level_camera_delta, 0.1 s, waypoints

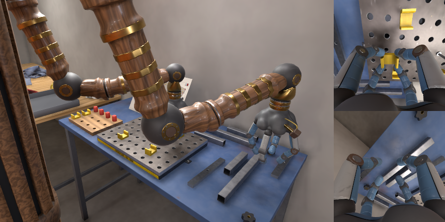R 364 449 665, 0 100 0, -74 0 67, 59, tips 0 -40 179, 39 0 179, 0 40 179, -40 0 179. L 31 498 892, -2 100 1, -99 -2 -13, 44, tips 0 32 178, 31 1 179, -1 -32 178, -32 -1 178. Base. Camera 1454, 0 39 92, 100 -1 0

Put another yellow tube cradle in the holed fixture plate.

R500500500500500500501t500500501i500500500m500500500r500500500 L509524495499507498485t500492497i490493496m508511495r510508496 B500500500
